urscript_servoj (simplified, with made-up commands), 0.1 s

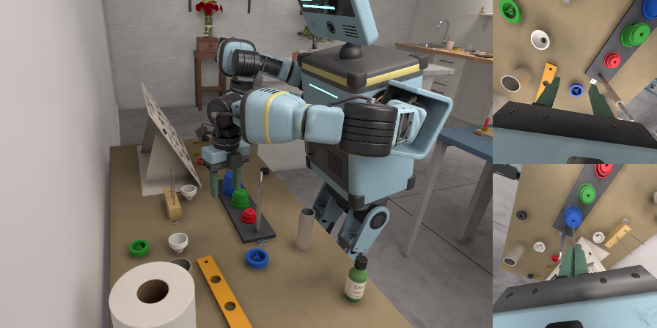R joints 118 18 -89 106 -81 98 -50, 399 -45 1140, 11 -10 -99, 68 74 0, 3. L joints 117 38 -104 94 101 -84 -18, 497 203 1072, 0 0 -100, -95 -31 0, 55. Torso joints 497. Base. Camera 705 910 1513, -31 -84 -45, -94 33 4
right: servoj([2.0589, 0.3214, -1.5474, 1.8449, -1.4109, 1.7044, -0.8753])
right: rq_move(249)
left: servoj([2.0505, 0.6655, -1.8175, 1.6491, 1.7651, -1.4719, -0.3085])
left: rq_move(127)
set_torso([0.497])
set_base([0.000, 0.000, 0.0000])

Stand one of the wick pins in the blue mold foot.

right: servoj([2.0362, 0.3219, -1.5659, 1.8524, -1.4369, 1.6862, -0.8645])
right: rq_move(255)
